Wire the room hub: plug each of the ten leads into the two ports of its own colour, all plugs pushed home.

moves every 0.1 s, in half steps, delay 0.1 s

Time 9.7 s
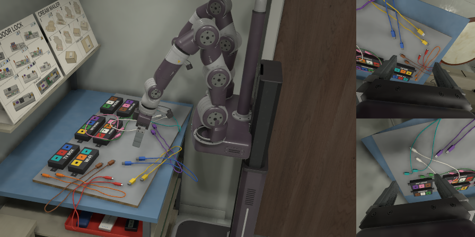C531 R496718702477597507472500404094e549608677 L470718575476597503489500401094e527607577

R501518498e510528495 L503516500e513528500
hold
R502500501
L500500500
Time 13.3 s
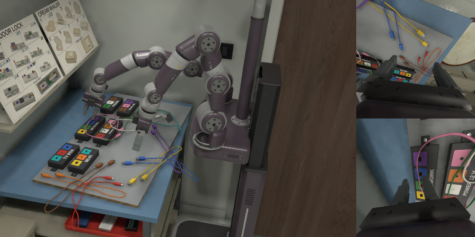C531 R403750666472596505594529484036e484667666 L470721574476597503489500401094e529612577

hold
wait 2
R504496501
hold
hold
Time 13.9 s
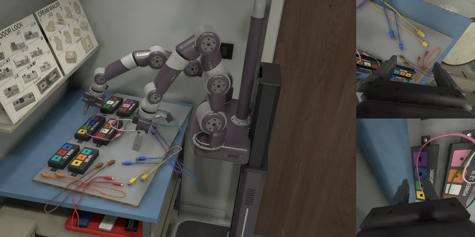C531 R403749666471596505594529484036e484667666 L470721574476597503489500401094e529612577

hold
R502514501500500500479
R502528501
R502532501
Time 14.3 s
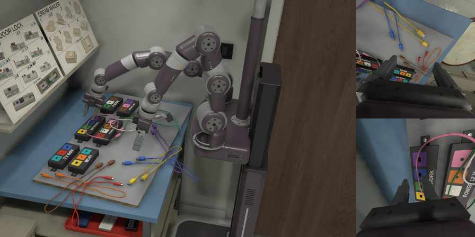C531 R403752666472596505594529484021e484667666 L470721574476597503489500401094e529612577

R502528501
R503522500
R502512501
R502504501
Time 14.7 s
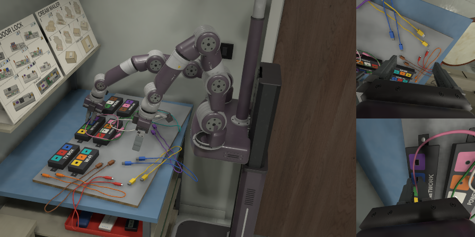C531 R403758666471596505594529484015e482672666 L470721575476597503489500401094e529612577

R502502501500500500485
hold
hold
hold
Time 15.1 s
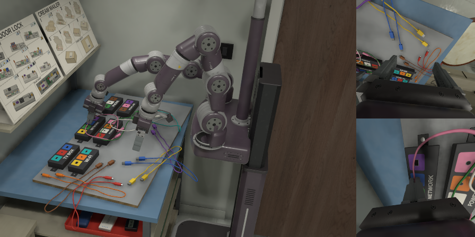C531 R403758666472596505594529484003e482673666 L470721574476597503489500401094e529612577

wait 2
R507482498500500503505
R513464498500500506500
R524440494500500506505
R533420492502500507500
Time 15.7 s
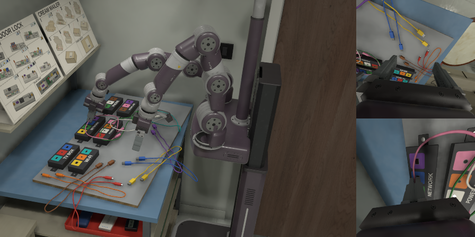C531 R404755666469595505594531484003e484667666 L469721575476597503489500401094e529612577

R539414488502500510500
R540414487502500510500
R541414485502500513500
R543416487502500513500
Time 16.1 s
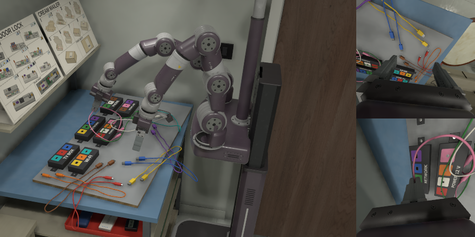C531 R411737663462592506591539484003e493648665 L470721574476597503489500401094e529612577

R544418485502500513500
R545418484502500513500
R544416485502502513500
R543416484502502513500
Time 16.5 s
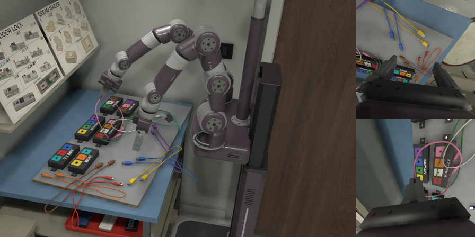C531 R420719660452587508586549485003e508632663 L470721574476597503489500401094e529612577

R540414484504500514500
R537414484502500513500
R536412483502500513500
R532412480502500513500
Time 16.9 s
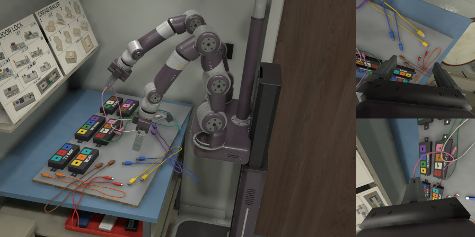C531 R428700656443582510580558486003e523622663 L470721574476597503489500401094e528612577

R530410481501500511500
R527408481502500510500
R527408481502500510500
R526412482501500511500
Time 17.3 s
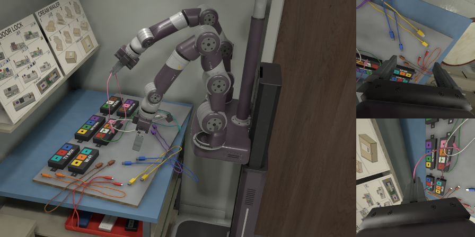C531 R435681652436576511575565487003e536616664 L470721574476597503489500401094e528612577

R520430486502500510500
R516448490502502507500
R510472495
hold
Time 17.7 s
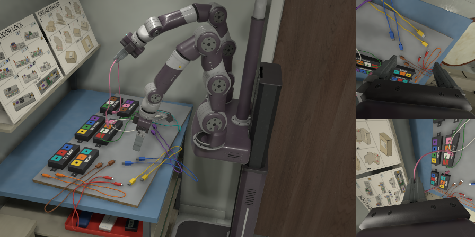C531 R439666649431571512570570488003e544613665 L470721574476597503489500401094e528612577

R500496500
hold
hold
hold
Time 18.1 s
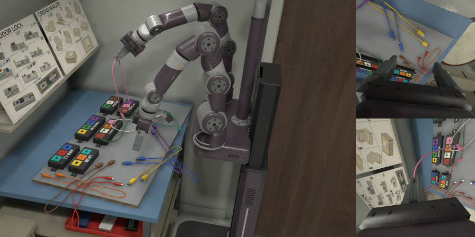C531 R439664648431571513570570487003e544613665 L470721574476597503489500401094e528612577

hold
hold
hold
hold
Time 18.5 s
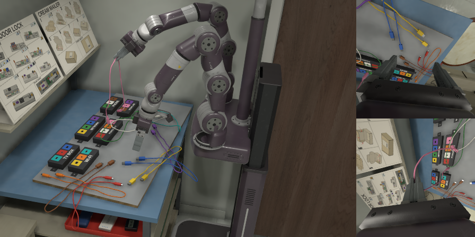C531 R439664648431571513570570487003e544613665 L470721574476597503489500401094e528612577

hold
hold
hold
hold
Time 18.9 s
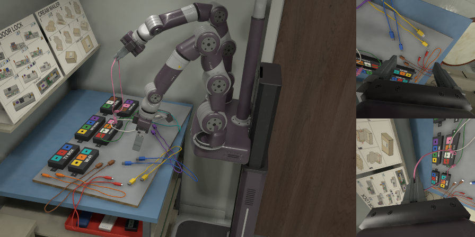C531 R439664648431571513570570487003e544613665 L470721574476597503489500401094e528612577

hold
hold
hold
hold
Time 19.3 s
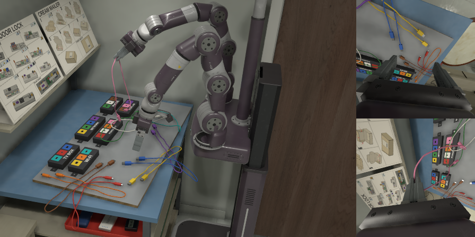C531 R439664648431571513570570487003e544613665 L470721574476597503489500401094e528612577

hold
hold
hold
hold
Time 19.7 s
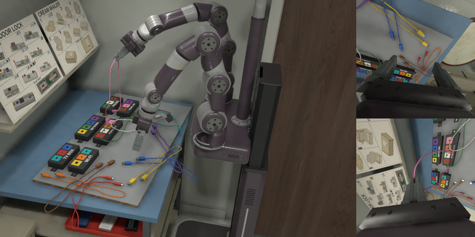C531 R439664648431571513570570487003e544613665 L470721574476597503489500401094e528612577

hold
hold
hold
hold
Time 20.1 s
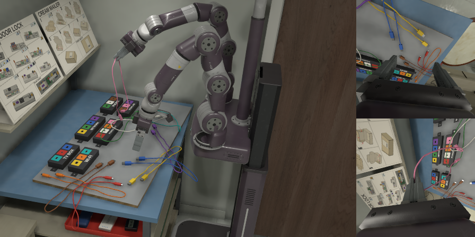C531 R439664648431571513570570487003e544613665 L470721574476597503489500401094e528612577

hold
hold
hold
hold
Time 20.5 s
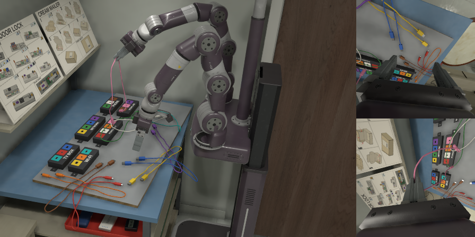C531 R439664648431571513570570487003e544613665 L470721574476597503489500401094e528612577

hold
hold
hold
hold
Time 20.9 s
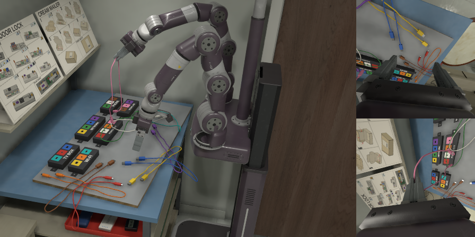C531 R439664648431571513570570487003e544613665 L470721574476597503489500401094e528612577

hold
hold
hold
hold
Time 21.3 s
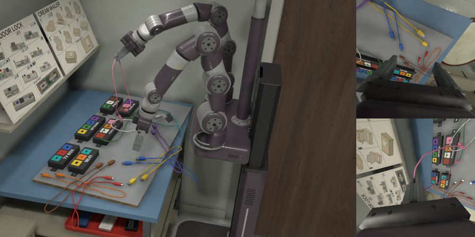C531 R439664648431571513570570487003e544613665 L470721574476597503489500401094e528612577

hold
hold
hold
hold
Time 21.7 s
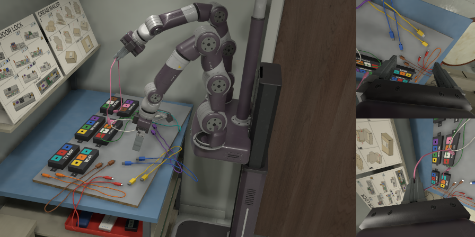C531 R439664648431571513570570487003e544613665 L470721574476597503489500401094e528612577

hold
hold
hold
hold
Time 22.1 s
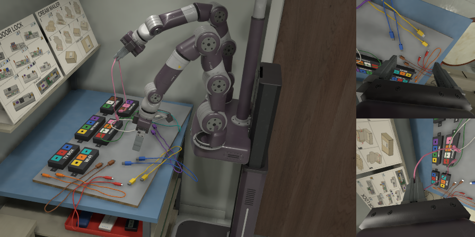C531 R439664648431571513570570487003e544613665 L470721574476597503489500401094e528612577

hold
hold
hold
hold
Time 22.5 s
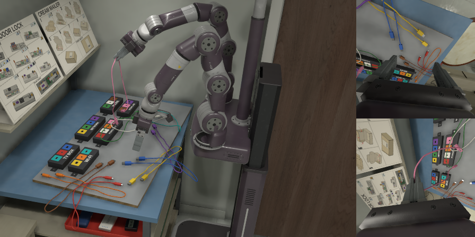C531 R439664648431571513570570487003e544613665 L470721574476597503489500401094e528612577

hold
hold
hold
hold
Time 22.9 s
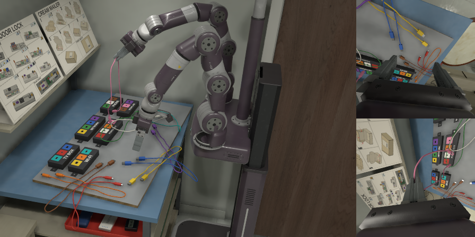C531 R439664648431571513570570487003e544613665 L470721574476597503489500401094e528612577

hold
hold
hold
hold
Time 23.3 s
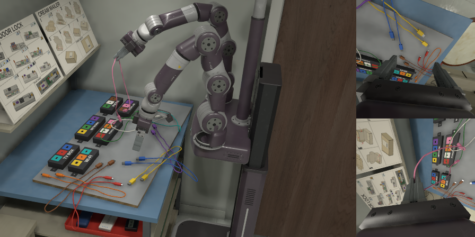C531 R439664648431571513570570487003e544613665 L470721574476597503489500401094e528612577

hold
hold
hold
hold
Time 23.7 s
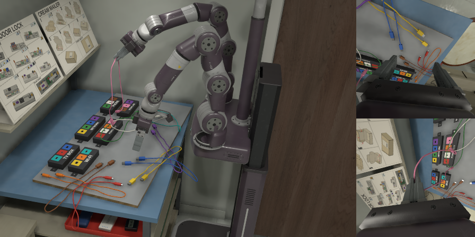C531 R439664648431571513570570487003e544613665 L470721574476597503489500401094e528612577

hold
hold
hold
hold
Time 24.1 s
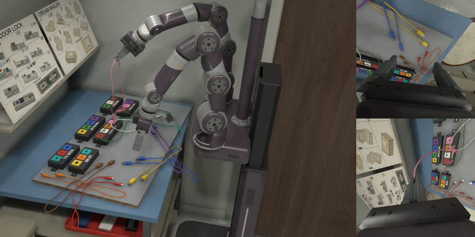C531 R439664648431571513570570487003e544613665 L470721574476597503489500401094e528612577

hold
hold
hold
hold
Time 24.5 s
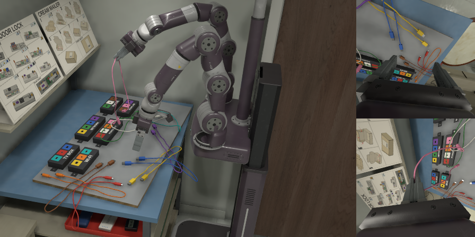C531 R439664648431571513570570487003e544613665 L470721574476597503489500401094e528612577

hold
hold
hold
hold
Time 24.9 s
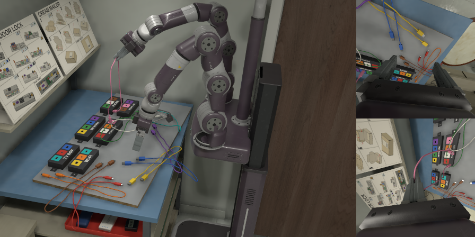C531 R439664648431571513570570487003e544613665 L470721574476597503489500401094e528612577

hold
hold
hold
hold
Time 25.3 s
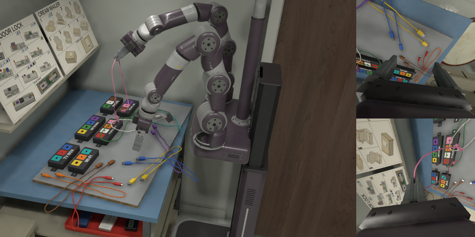C531 R439664648431571513570570487003e544613665 L470721574476597503489500401094e528612577

hold
hold
hold
hold
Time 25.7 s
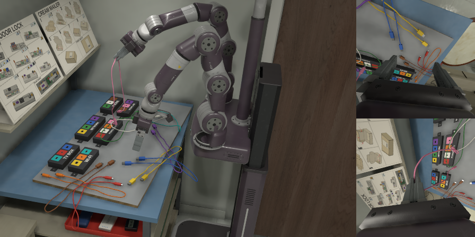C531 R439664648431571513570570487003e544613665 L470721574476597503489500401094e528612577

hold
hold
hold
hold
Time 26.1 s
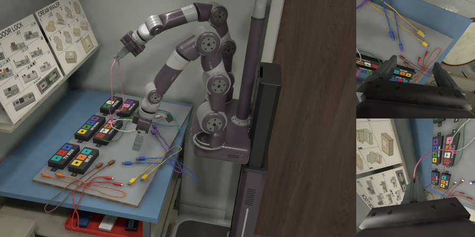C531 R439664648431571513570570487003e544613665 L470721574476597503489500401094e528612577

hold
hold
hold
hold
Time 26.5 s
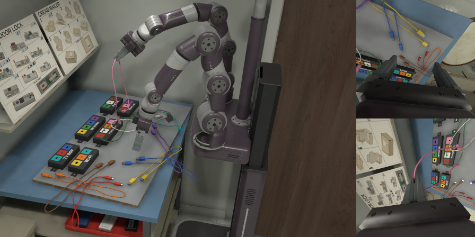C531 R439664648431571513570570487003e544613665 L470721574476597503489500401094e528612577

hold
hold
hold
hold
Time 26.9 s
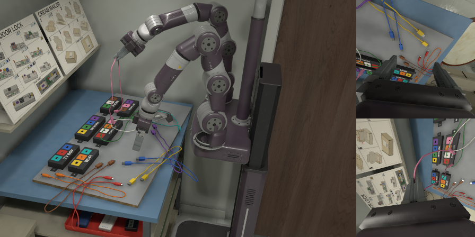C531 R439664648431571513570570487003e544613665 L470721574476597503489500401094e528612577

hold
hold
hold
hold
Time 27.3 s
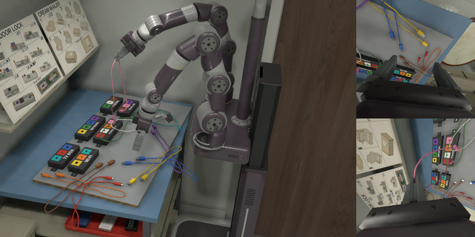C531 R439664648431571513570570487003e544613665 L470721574476597503489500401094e528612577

hold
hold
hold
hold
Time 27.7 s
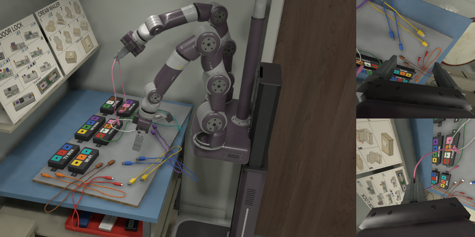C531 R439664648431571513570570487003e544613665 L470721574476597503489500401094e528612577

hold
hold
hold
hold
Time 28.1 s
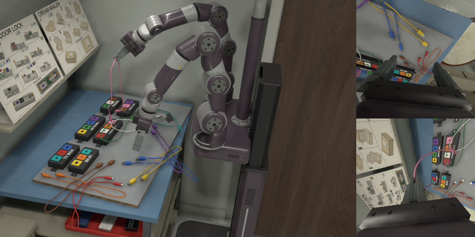C531 R439664648431571513570570487003e544613665 L470721574476597503489500401094e528612577

R504500498
R503510484
R504520464498498499500
R507534446498498496500
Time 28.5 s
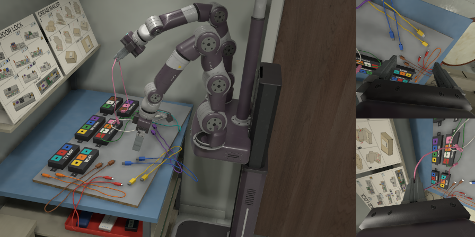C531 R439665647431571513570570487003e544613665 L470721575476597503489500401094e528612577

R510546432500500494500
R513554429498500493500
R519562435496498492500
R528568445496498489500
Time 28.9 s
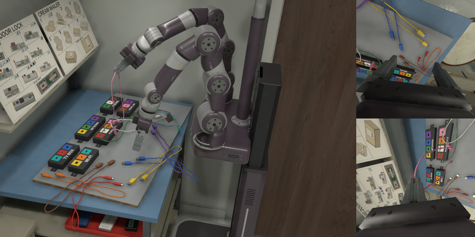C531 R441675633434574512573567487003e539616659 L470721574476597503489500401094e528612577

R538570459496500486500
R551568467496500480500
R566564469495500478500
R576552473494498476500
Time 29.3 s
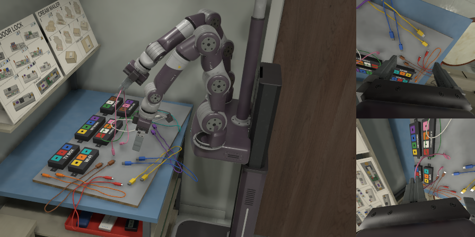C531 R449691623442581510579559486003e536618654 L470721574476597503489500401094e528612577

R583546473495498475500
R585546475495500472500
R583548476495500472500
R579554478493500471500
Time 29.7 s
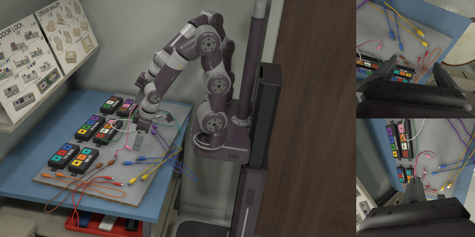C531 R466702616457590507589543484003e538618652 L470721574476597503489500401094e528612577

R573560478493500471500
R569564480493500471500
R565568482493498471500
R560572482493498471500
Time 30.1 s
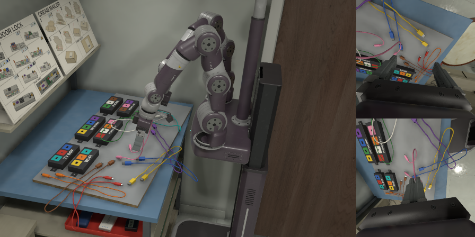C531 R483715612477597504596523483003e537620649 L470721574476597503489500401094e528612577

R555576484494500474500
R550578485494500476500
R544580488495500478500
R539582488494500479500
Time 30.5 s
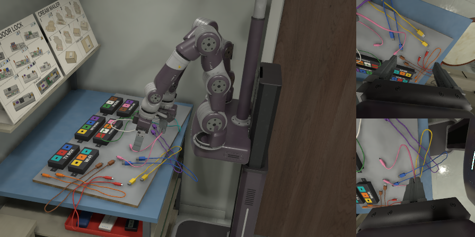C531 R495732608497600501598504482003e532625642 L470721574476597503489500401094e528612577

R535586490494500482500
R529586493495500485500
R525580492495500485500e459550462 Le500502500
R520562496496500489500
